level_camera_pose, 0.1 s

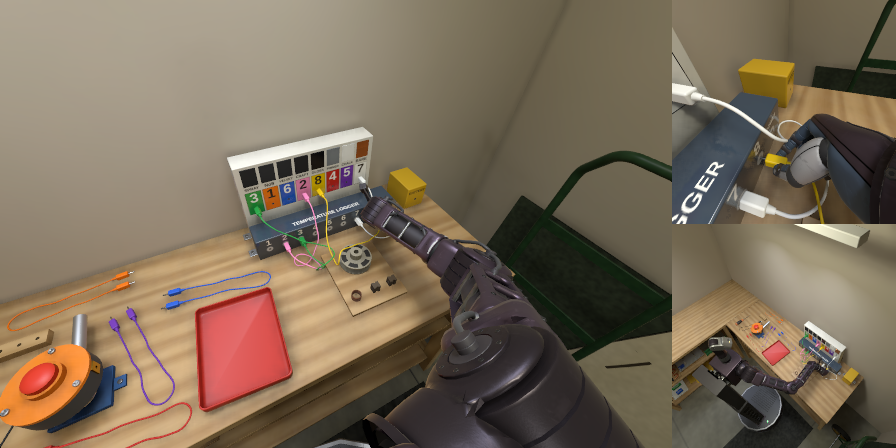R 126 597 613, -35 80 49, 91 17 38, 0, tips 9 31 104, 14 49 106, 6 38 53, -8 36 47, -19 35 43. Base. Head -37 46. Camera 639, 1 71 70, 100 -1 0
R532649403465580549591517538000t500500500i500500500m500500500r500500500l500500500 B500500500 E500500

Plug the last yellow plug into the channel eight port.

R530649405464579549591517538000t508532482i507465478r500500499l501500501
